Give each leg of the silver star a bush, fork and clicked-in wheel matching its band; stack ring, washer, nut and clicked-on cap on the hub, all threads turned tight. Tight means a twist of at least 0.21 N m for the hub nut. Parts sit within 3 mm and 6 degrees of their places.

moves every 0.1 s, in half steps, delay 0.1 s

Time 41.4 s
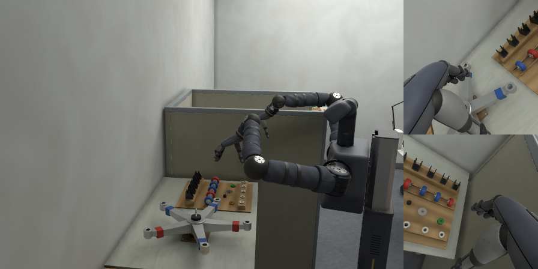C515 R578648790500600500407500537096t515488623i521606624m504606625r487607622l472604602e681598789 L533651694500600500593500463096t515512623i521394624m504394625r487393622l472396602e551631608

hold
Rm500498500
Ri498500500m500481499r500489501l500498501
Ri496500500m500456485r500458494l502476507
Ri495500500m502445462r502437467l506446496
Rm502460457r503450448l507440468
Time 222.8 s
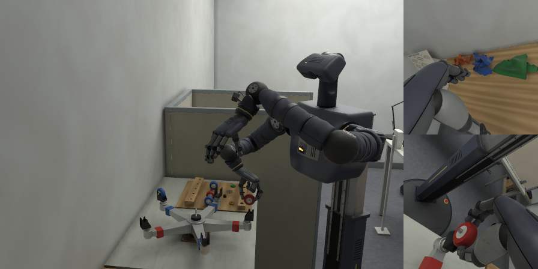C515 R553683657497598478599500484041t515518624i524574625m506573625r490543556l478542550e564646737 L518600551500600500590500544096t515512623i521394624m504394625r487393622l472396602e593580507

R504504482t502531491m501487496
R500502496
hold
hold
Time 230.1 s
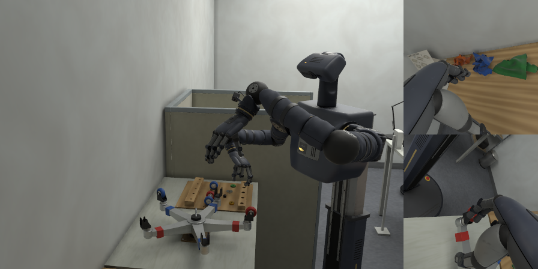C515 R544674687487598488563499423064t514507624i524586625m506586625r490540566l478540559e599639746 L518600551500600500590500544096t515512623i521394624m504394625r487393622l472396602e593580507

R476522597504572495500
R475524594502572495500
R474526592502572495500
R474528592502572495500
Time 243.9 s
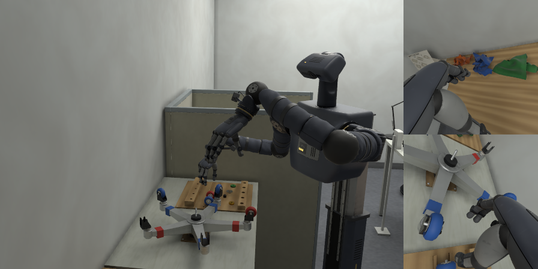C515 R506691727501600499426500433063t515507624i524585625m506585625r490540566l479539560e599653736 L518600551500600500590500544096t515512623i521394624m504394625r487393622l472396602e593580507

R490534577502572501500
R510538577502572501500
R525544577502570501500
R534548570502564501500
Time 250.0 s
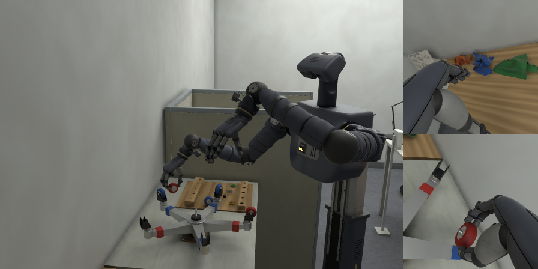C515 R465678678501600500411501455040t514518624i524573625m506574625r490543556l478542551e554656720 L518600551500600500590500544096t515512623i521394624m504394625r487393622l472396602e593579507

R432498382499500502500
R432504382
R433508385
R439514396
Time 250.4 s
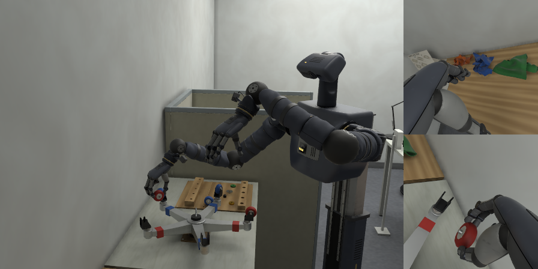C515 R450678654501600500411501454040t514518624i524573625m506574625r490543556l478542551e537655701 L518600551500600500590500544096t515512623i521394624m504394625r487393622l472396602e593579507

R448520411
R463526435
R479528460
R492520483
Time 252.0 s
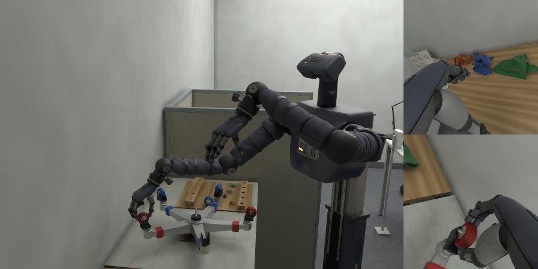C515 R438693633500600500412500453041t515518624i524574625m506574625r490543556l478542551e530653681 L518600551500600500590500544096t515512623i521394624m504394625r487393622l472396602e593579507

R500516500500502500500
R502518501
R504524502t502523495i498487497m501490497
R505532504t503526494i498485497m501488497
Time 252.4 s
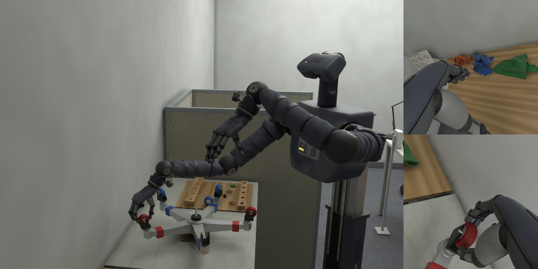C515 R438695633499600499411499454041t514518624i524574625m506574624r490543556l478542551e530653680 L518600551500600500590500544096t515512623i521394624m504394625r487393622l472396602e593579507

R505538504t503529493i498484497m500487497
R506542505t503531492m500486497
R506548505
R506550505
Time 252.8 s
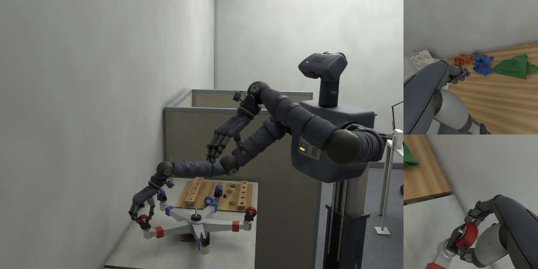C515 R438695633498600499411498454041t514519624i524574625m506575624r490543556l478542551e530653680 L519599551500600500590500544096t515512623i521394624m504394625r487393622l472396602e593579507

R506552505
R506554505
hold
R506552505
R505542504
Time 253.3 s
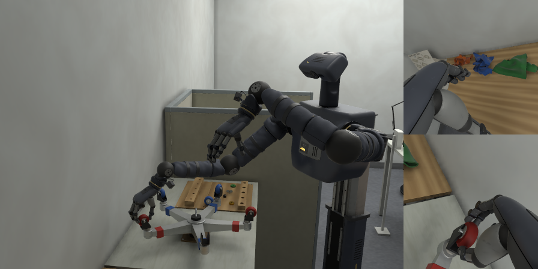C515 R438696633497600499411497454041t514519624i524574625m506575624r490543556l478542551e531654680 L520599551500600500590500544096t515512623i521394624m504394625r487393622l472396602e593580507

R505532504
R503520503
R501508503
R501498503
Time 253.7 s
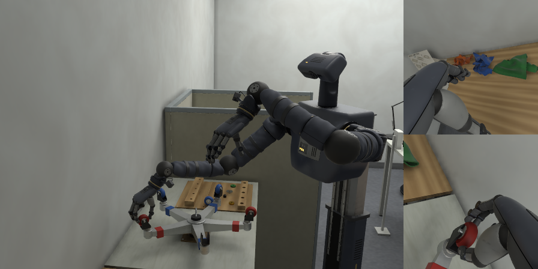C515 R438695632499600499411499454040t514519624i524574626m506575625r490543556l478542551e530653680 L518600551500600500590500544096t515512623i521394624m504394625r487393622l472396602e593580507

R501492503
R501484503
R500480500
R502486501
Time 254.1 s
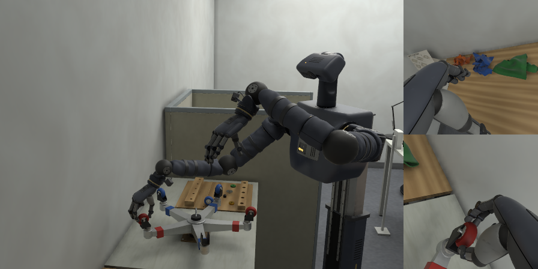C515 R438693633500600500411500454040t514520624i525574626m506575625r490543556l478542551e530653681 L518600551500600500590500544096t515512623i521394624m504394625r487393622l472396602e593580507

R502494501t502521495i498487497m500488497
Rt502520495i498488497m500489497
Rt502523494i498486497m500488496
R502500501t503528492i498485496m500486495
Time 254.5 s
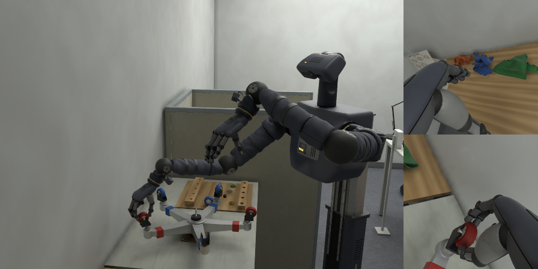C515 R438692633500600500411500454041t514519624i525574626m506575625r490543556l478542551e530653681 L518600551500600500590500544096t515512623i521394624m504394625r487393622l472396602e593579507

R504506502t502521495i498488497m500490497
R504512502t502522495m500489498
R504516502i498488498
R502516501t502525493i498486497m500487496
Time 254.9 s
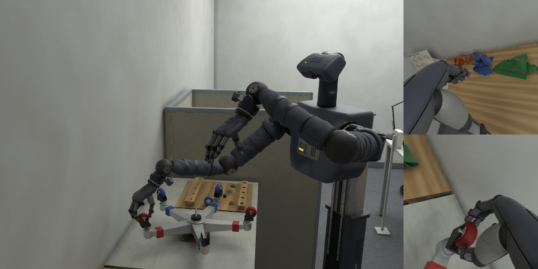C515 R438694633500600500411500454041t514519624i525574625m506575625r490543556l478542551e530653681 L518600551500600500590500544096t515512623i521394624m504394625r487393622l472396602e593579507

Rt502528493i498484497m500486496
R502502501t502529492m500485496
hold
R502502501
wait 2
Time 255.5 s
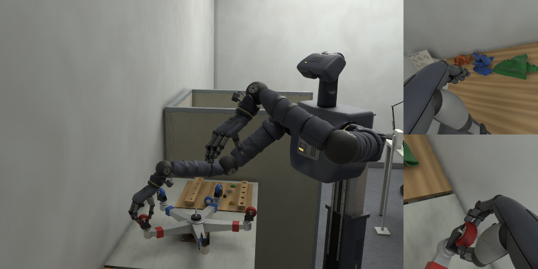C515 R438695633500600500411500454040t514519624i525574625m506575625r490543556l478542551e530653681 L518600551500600500590500544096t515512623i521394624m504394625r487393622l472396602e593579507

Rt501515497i498492499m500492498
Rt501500500i500499500m500499500
Rt500499500i500501500m500501500
Rt500498500i500503500m500503500
Rt500497500i500504500m500504500
Rt500492500i500507500m500508500r500499502l500499501
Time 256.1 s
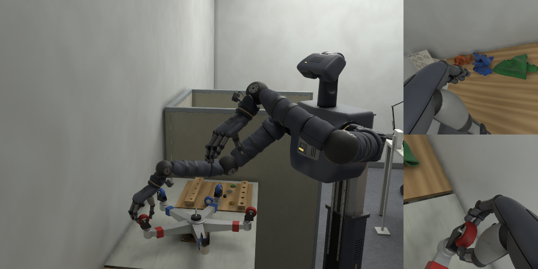C515 R439695633500600500411500454045t515517624i525576626m506577625r490543556l478542551e530653681 L518600551500600500590500544096t515512623i521394624m504394625r487393622l472396602e593579507

Rt500491500i499511499m500510500r500496504l501497503
Ri499507500m500506500r500499505l500499504
Ri499503500m501501500r500499503l500499503
R500498500i499499500r499501504l501499506
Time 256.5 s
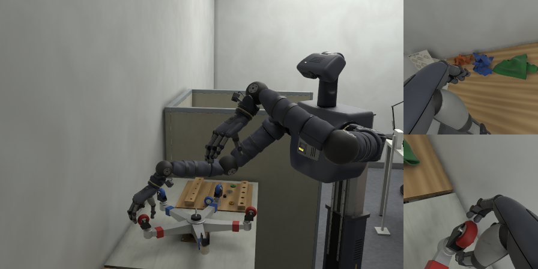C515 R439695633500600500411500454064t514508624i524587625m506587625r490541560l478540554e530653681 L518600551500600500590500544096t515512623i521394624m504394625r487393622l472396602e593579507

R500492500r500500504
R500480500
R500468500r500500502
R500460500r500499501
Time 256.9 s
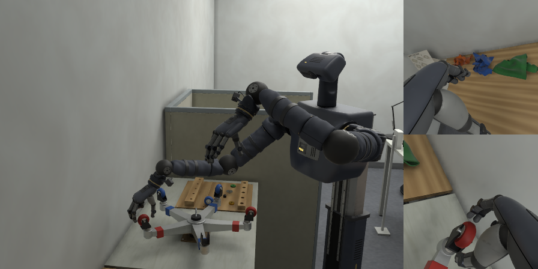C515 R439693633500600500411500454063t514507624i524586625m507586625r490541564l479539559e530653681 L518600551500600500590500544096t515512623i521394624m504394625r487393622l472396602e593579507

R502450510r500499501
R507440527r500499501
R515442555
R525450586
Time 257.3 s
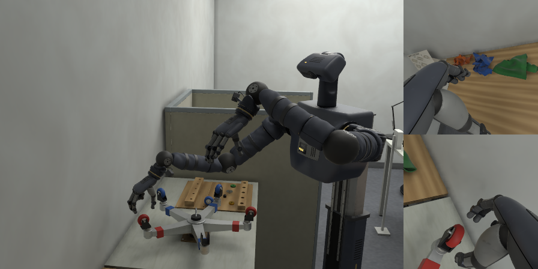C515 R439681637500600500411500454063t514507624i524586625m507586625r490540566l479539559e529651687 L518600551500600500590500544096t515512623i521394624m504394625r487393622l472396602e593579507

R532462611
R538472622
R543484624
R548492622500504500500e557506584
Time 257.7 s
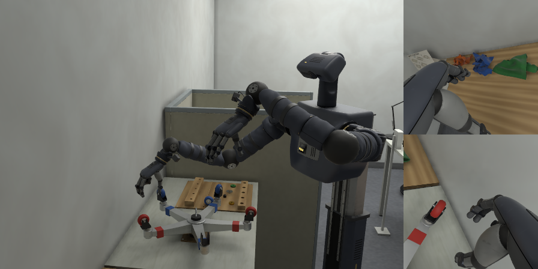C515 R445674657500600500411500454063t514507624i524586625m507586625r490540566l479539559e534652701 L518600551500600500590500544096t515512623i521394624m504394625r487393622l472396602e593580507

R554498620500510500500
R559504618501516498500
R562510615501520498500
R568516612501522498500
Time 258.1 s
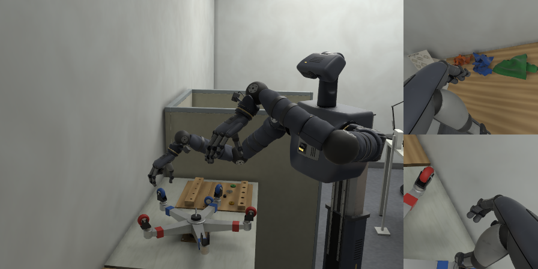C515 R458674686500600500408500462063t514507624i524586625m507586625r490540566l479539559e552653722 L518600551500600500590500544096t515512623i521394624m504394625r487393622l472396602e593579507

R575520606501526498500e596518541
R581526602501528498500
R587532596501528498500
R591538591500528500500
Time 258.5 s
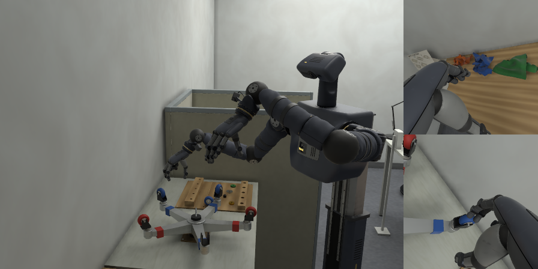C515 R472677705500600500403500477063t514507624i524586625m507586625r490540566l479539559e568656728 L518600551500600500590500544096t515512623i521394624m504394625r487393622l472396602e593579507

R593544585500528500500
R593552581501528498500
R589562575501528498500
R587572570501526498500
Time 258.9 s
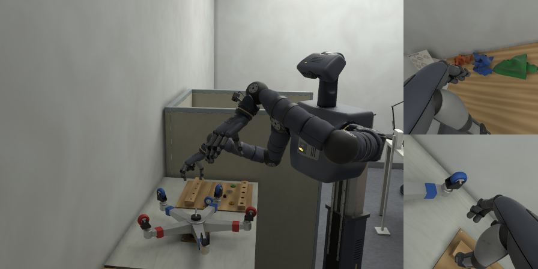C515 R493688726499600500400499499063t514507624i524586625m507586625r490540566l479539559e597661726 L518600551500600500590500544096t515512623i521394624m504394625r487393622l472396602e593579507

R575580558501522498500
R557584543500516500500
R536576527500510500500
R518560513501506498500
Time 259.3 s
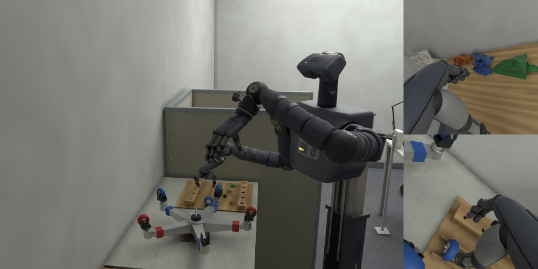C515 R506702736500600500401500513063t514507624i524586625m507586625r490540566l479539559e608663721 L518600551500600500590500544096t515512623i521394624m504394625r487393622l472396602e593579507

R505538502
R500518500
hold
hold
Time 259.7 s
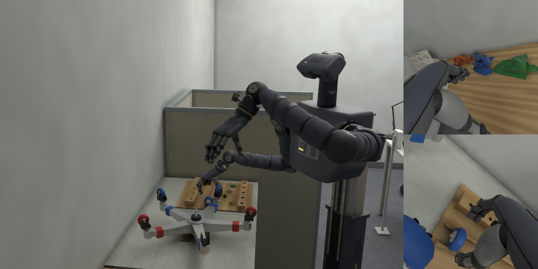C515 R509711738500600500401501515063t514507624i524586625m507586625r490540566l479539559e610665718 L518600551500600500590500544096t515512623i521394624m504394625r487393622l472396602e593579507

hold
hold
R500514500
R501530503500498500500
R502536501
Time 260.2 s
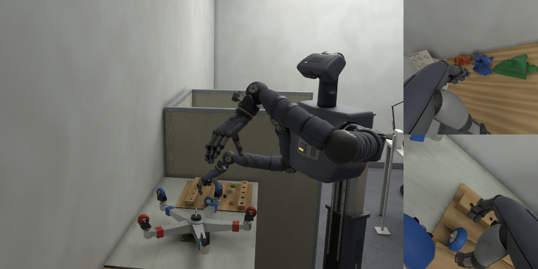C515 R509713738500600500401500515063t514507624i524586625m507586625r490540566l479539559e610665718 L518600551500600500590500544096t515512623i521394624m504394625r487393622l472396602e593579507

R502534501
R500528500
R500522500
R500512500
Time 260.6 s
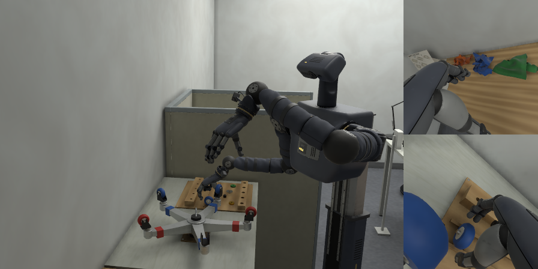C515 R509720739501600500401501514063t514507624i524586625m507586625r490540566l479539559e609666717 L518600551500600500590500544096t515512623i521394624m504394625r487393622l472396602e593579507

R500506500
R500502500
hold
hold
Rt501504500i500496500m500496500
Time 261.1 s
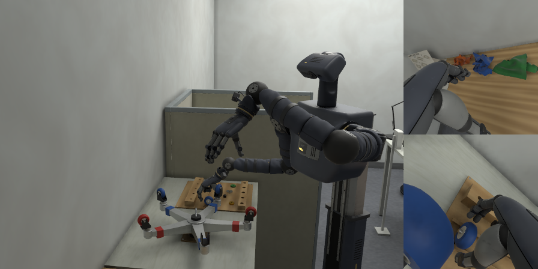C515 R509721739500600500401500515063t514507624i524586625m507586625r490540566l479539559e609666717 L518600551500600500590500544096t515512623i521394624m504394625r487393622l472396602e593579507

Rt501505500i500495500m500495500
Rt500505500i500495500m500495500
Rt500504500i500495500m500495500
Rt500504500i500495500m500495500
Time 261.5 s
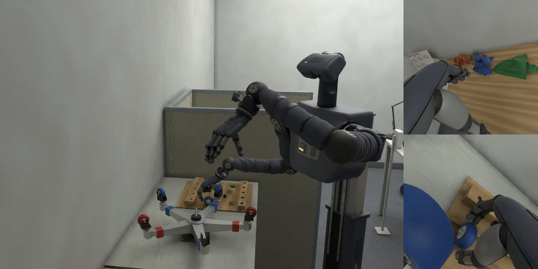C515 R509721739500600500401500515052t515513624i523580625m507580625r490540566l479539559e609666717 L518600551500600500590500544096t515512623i521394624m504394625r487393622l472396602e593579507

Rt500504500i500495500m500495500
Rt500504500i500495500m500495500
Rt500504500i501500500m500498500
Rt500505499i500498499m500498499
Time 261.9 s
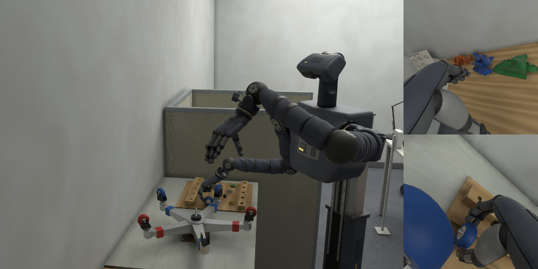C515 R509721739500600500401500515045t515515624i524576625m507576625r490540566l479539559e609666717 L518600551500600500590500544096t515512623i521394624m504394625r487393622l472396602e593579507

Rt501517497i499492499m499493498r500501498l500501498
Rt502527494i498486498m499487496r500500497l500500497
Rt502529493i498485498m499486496r500500497l501500497
Rt503530492i498484496m500484495r500500497l501500497
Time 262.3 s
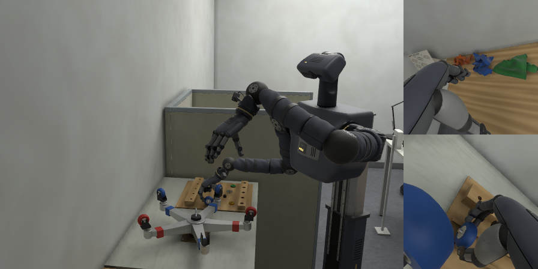C515 R509721739501600500401501515041t515518624i524575625m506574625r490540563l479539557e609666717 L518600551500600500590500544096t515512623i521394624m504394625r487393622l472396602e593579507

Ri498484496r500500497
Rr500500497l500500498
Rr500500497l500500498
hold
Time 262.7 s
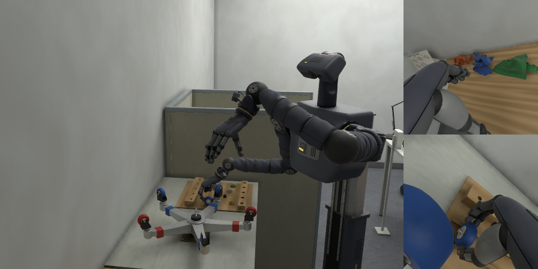C515 R509721739500600500401500515041t515518624i524574625m506574625r490540560l479539554e609666717 L518600551500600500590500544096t515512623i521394624m504394625r487393622l472396602e593579507

R500498500r500501498l500501498
R500488500
R500474500
R499456497r499501499l500501499e505498504
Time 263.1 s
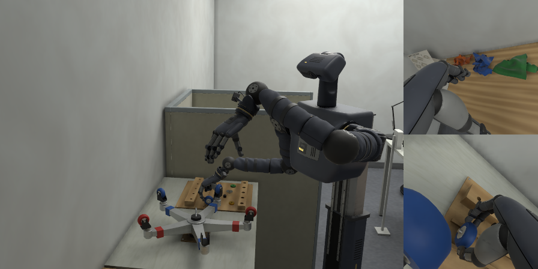C515 R509720739501600500401501514041t515518624i524574625m506574625r491541558l479540552e609666717 L518600551500600500590500544096t515512623i521394624m504394625r487393622l472396602e593579507

R498442490500496500500e503494508
R491428472500486500500
R483418451500476500500t502531492m500486496r500501499l500501499
R473422424500466500500
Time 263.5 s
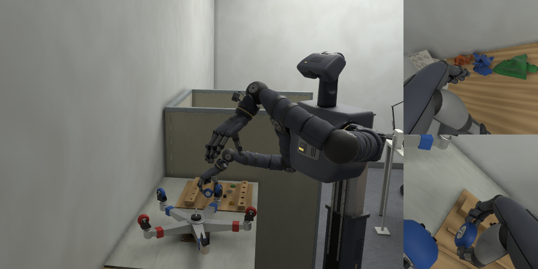C515 R507704733500600500400500505041t515518624i524574625m506574625r490542557l478541551e609663721 L518600551500600500590500544096t515512623i521394624m504394625r487393622l472396602e593579507

R466430404500458500500
R461442391500454500500
R462452384498452499500
R465460382498448499500
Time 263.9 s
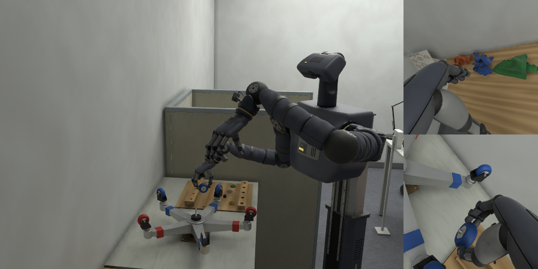C515 R501693714500600501403500477041t515518625i524574625m506574625r490542556l478542551e603661726 L518600551500600500590500544096t515512623i521394624m504394625r487393622l472396602e593579507

R468466381497446501500
R471472378497446501500
R477476376498444499500
R482480374500444500500e409494492
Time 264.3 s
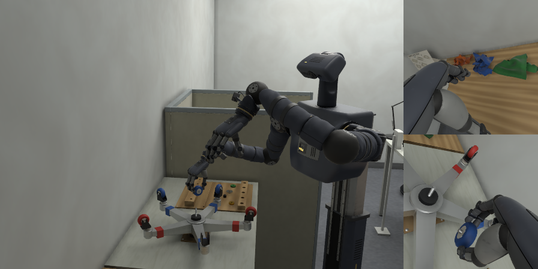C515 R494685685501600500422501437040t515518625i524574625m506574625r490542556l478542551e582658731 L518600551500600500590500544096t515512623i521394624m504394625r487393622l472396602e593579507

R486484373499444502500e409498479
R494486372497444501500e411500469
R498488372498444499500e411502458
R505490371498444499500e416506443
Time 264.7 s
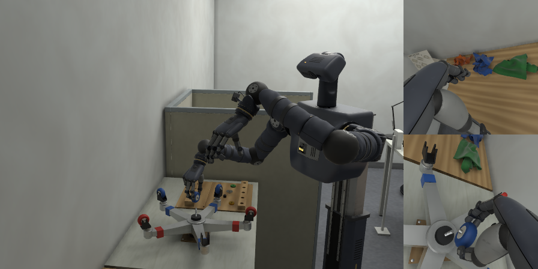C515 R493683658500600501453501411040t515518625i524574625m506574625r490542556l478542551e562657724 L518600551500600500590500544096t515512623i521394624m504394625r487393622l472396602e593580507

R510492369497446501500t501530491r500501500e422510430
R515494369497448501500e428512420
R519498368498452499500e437512411
R525500371498454499500e446510406
